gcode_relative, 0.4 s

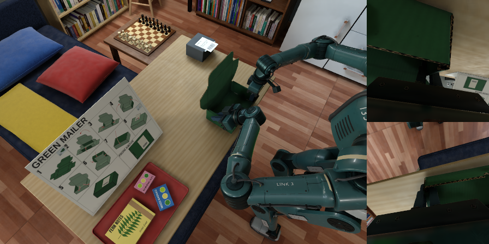R 439 -124 851, 0 0 -100, 2 100 0, 9. L 522 83 867, 73 -3 -68, 2 100 -2, 9. Base. Camera 322 618 1704, 30 -44 -85, -82 -57 0

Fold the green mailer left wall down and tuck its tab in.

T1 G91 G1 X0.9 Y1.0 Z-0.1 A0.0 B0.0 C0.0 S0.0
T2 G91 G1 X1.0 Y0.2 Z-5.6 A0.1 B0.4 C-0.2 S4.2
